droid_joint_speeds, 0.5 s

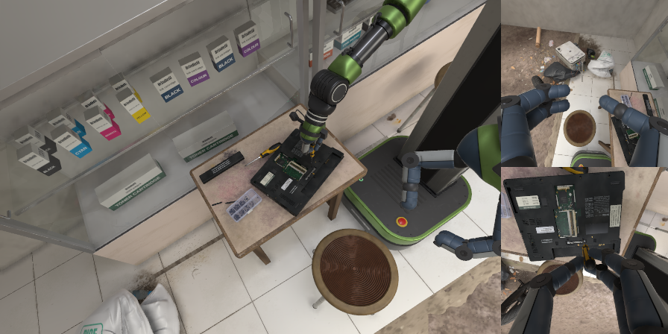R joints -7 -8 79 10 -34 160, 437 -172 813, -3 -5 -100, -94 -33 4, 0, tips 0 -7 144, 12 14 146, -12 6 146. L joints 10 -2 132 47 -87 79, 558 202 1234, 76 0 -64, 1 -100 1, 38, tips 0 28 129, 12 -27 130, -12 -27 130. Torso joints 822. Camera 734 207 1608, -10 -48 -87, -84 51 -18

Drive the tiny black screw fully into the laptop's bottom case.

[0.23, 0.10, -0.09, 0.90, -0.69, -1.85, 1.00, 0.000, -0.007, 0.004, 0.000, 0.002, 0.001, 0.000, 0.003, 0.003, 0.00, 0.00, 0.00, 0.00, 0.00, 0.00, 0.70, 0.000, 0.000, 0.000, 0.000, 0.000, 0.000, 0.000, 0.000, 0.000, 0.000]
